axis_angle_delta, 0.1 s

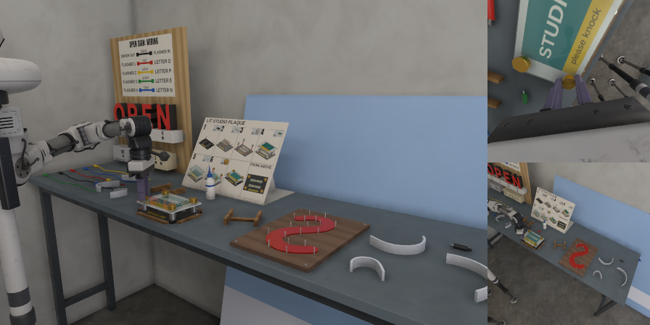R 490 -280 56, 0 0 -100, -95 -32 0, 24. Base. Camera -463 -1050 406, 90 39 -21, 40 -92 -2

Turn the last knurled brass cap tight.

rotation: 0.00 0.00 -1.00 13.5; gripper: 3.9
base: 0.0 0.0 0.0
